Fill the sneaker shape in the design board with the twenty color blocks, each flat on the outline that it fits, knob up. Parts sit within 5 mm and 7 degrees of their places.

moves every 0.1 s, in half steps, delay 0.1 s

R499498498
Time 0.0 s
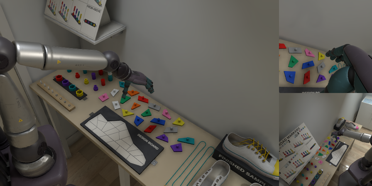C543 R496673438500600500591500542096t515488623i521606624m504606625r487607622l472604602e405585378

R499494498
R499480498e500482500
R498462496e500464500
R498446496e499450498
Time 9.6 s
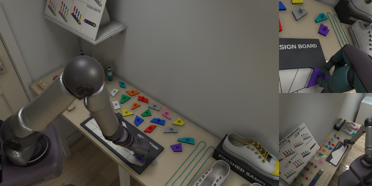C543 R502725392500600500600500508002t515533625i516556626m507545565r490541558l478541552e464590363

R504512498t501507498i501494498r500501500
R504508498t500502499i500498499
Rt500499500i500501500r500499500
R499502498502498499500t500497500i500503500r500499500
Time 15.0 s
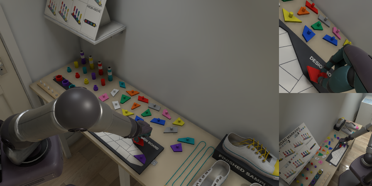C543 R498719408499600499547501588001t515535625i516557626m506544565r490542558l478541552e464595340

R486504460502422499500
R487516466502432499500
R488528477501450502500
R491534487501468502500
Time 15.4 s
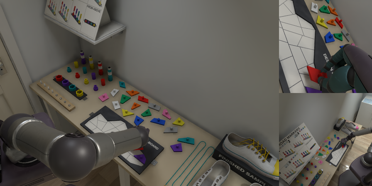C543 R496721402500600500502500600001t515535625i516557626m506544565r490542558l478541552e462610319

R495526494500484500500
R496514497
hold
hold
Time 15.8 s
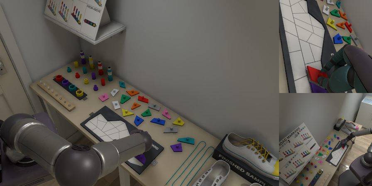C543 R495725400500600500492500600001t515535625i516557626m506544565r490542558l478541552e464617316

hold
hold
hold
R499498503
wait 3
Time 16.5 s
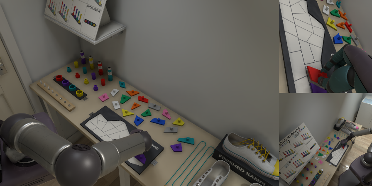C543 R495725400500600500492500600001t515535625i516557626m506544565r490542558l478541552e464617316

R499500498503506501500
R499502498504510500500
R499508498504510500500
R500512500t502509497r499501499
R502514499
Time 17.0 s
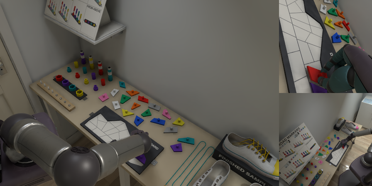C543 R495726400500600502496498600001t515535625i516557626m506544565r490542558l478541552e464618315

R504512500t502507498i501493498
R504508500t500502500i500498500r501500500
R502504499t500499500i500501500r501499501
R500500500500498500500t500497500i500503500
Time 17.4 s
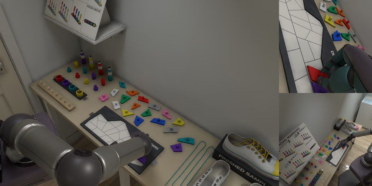C543 R496728400500600502497498600002t516534625i516557627m506544565r490542557l478541552e465620315

R497496499t500495500i500505499
R498478501t500493500i499509499m500499503r500499504l500499503
R496458505500498500500t500497500i499506499m500498504
R491434518500492500500i499503500m500500507
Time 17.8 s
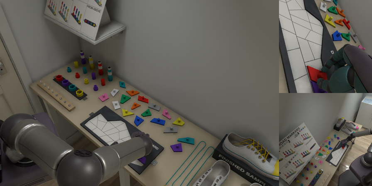C543 R496727400500600502496498600009t515529625i516562626m506544565r491541559l478541553e465620315

R482426540500482500500r500500502l500500502
R470442574499464498500t500501500i500499500r500500502
R459468604499450498500m500500502l501500502
R452488626499440498500m500500502r499500503l501499504
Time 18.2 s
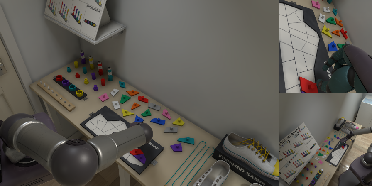C543 R494716407500600502486498599011t515528625i515565626m507544572r491540563l478540556e464613319

R448496635500436500500l500500502
R445498638500434500500l500500502
R443498639500434500500r500500501
R445498638499434498500
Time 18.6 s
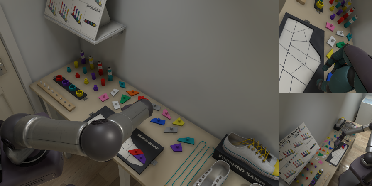C543 R485714430500600502449499586011t515529625i515565626m507544574r490540565l478540559e477617337

R445500638499434498500
R445500638500434500500
R445504634500436500500
R451522619500442500500
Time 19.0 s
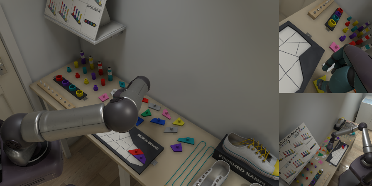C543 R476715456500600501418499558011t515529625i515565626m507544574r490540566l478539560e486625364

R458540598500452500500
R473548566500468500500
R484540535499482498500
R495524512
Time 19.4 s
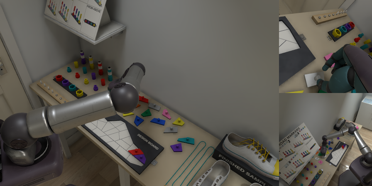C543 R468720475499600500404499529011t515529625i515565626m507544574r490540566l478539560e486635390

R496510502502498499500
hold
hold
hold
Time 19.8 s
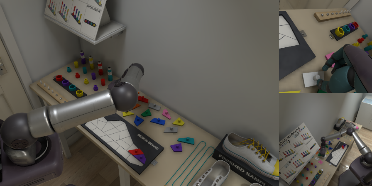C543 R467724477500600500403500526011t515529625i515565626m507544574r490540566l478539560e485638393

hold
hold
R502496495
hold
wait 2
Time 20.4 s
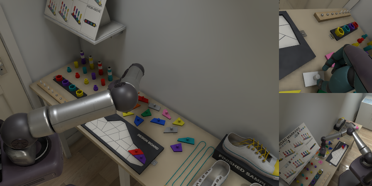C543 R468724476500600500404500526011t515529625i515565626m507544574r490540566l478539560e485637392

R499508498
R498518496
R498528496
R501528497t500506500i500495500
R501524497
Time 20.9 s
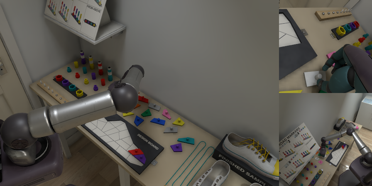C543 R468726476500600500404500526011t515529625i515565626m507544574r490540566l478539560e485639393

R501516497t499506500i500495500
R498508496t500506500i501494500
Rt500506500i501494500
Rt500503499i500497499
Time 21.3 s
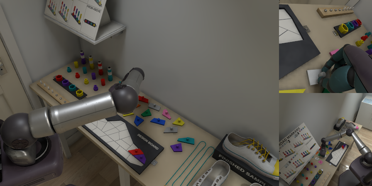C543 R468730476500600500404500526002t515535625i516560626m507544574r490540566l478539560e486641393

R499496498t501508497i501493497m500500498r500500498l501500498
R499476498m500500497r500500497
R498452496500504500500t501510497i501491497m500500497l501500497e501476484
R492438488500518500500m500500497r500500497
